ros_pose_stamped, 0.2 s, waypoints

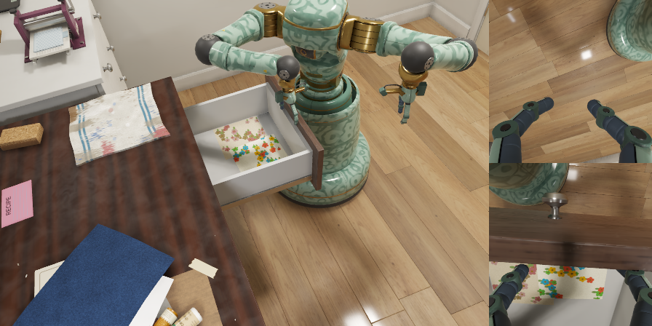R 368 12 694, 0 -1 -100, 61 80 0, 70, tips 0 -40 96, 0 41 97. L 399 331 815, 0 0 -100, -94 -34 0, 27, tips 0 19 97, 0 -19 97. Camera 1202 359 1528, -55 -35 -76, -43 90 -10
right_pose: {position: {x: 0.3684, y: 0.0123, z: 0.6937}, orientation: {x: 0.319, y: 0.948, z: -0.002, w: 0.001}}
right_gripper: {position: 0.0703}
right_thumb: {thumb_x: 0.0000, thumb_y: -0.0403, thumb_z: 0.0964}
right_index: {index_x: 0.0000, index_y: 0.0409, index_z: 0.0967}
left_pose: {position: {x: 0.3995, y: 0.3305, z: 0.8148}, orientation: {x: 0.819, y: -0.574, z: -0.001, w: 0.000}}
left_gripper: {position: 0.0273}
left_thumb: {thumb_x: 0.0000, thumb_y: 0.0194, thumb_z: 0.0967}
left_index: {index_x: 0.0000, index_y: -0.0188, index_z: 0.0970}

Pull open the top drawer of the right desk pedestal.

right_pose: {position: {x: 0.3503, y: 0.0309, z: 0.6941}, orientation: {x: 0.316, y: 0.949, z: -0.003, w: 0.001}}
right_gripper: {position: 0.0697}
right_thumb: {thumb_x: 0.0000, thumb_y: -0.0404, thumb_z: 0.0964}
right_index: {index_x: 0.0000, index_y: 0.0406, index_z: 0.0969}
left_pose: {position: {x: 0.3994, y: 0.3306, z: 0.8150}, orientation: {x: 0.819, y: -0.574, z: -0.001, w: 0.000}}
left_gripper: {position: 0.0277}
left_thumb: {thumb_x: 0.0000, thumb_y: 0.0196, thumb_z: 0.0968}
left_index: {index_x: 0.0000, index_y: -0.0191, index_z: 0.0971}
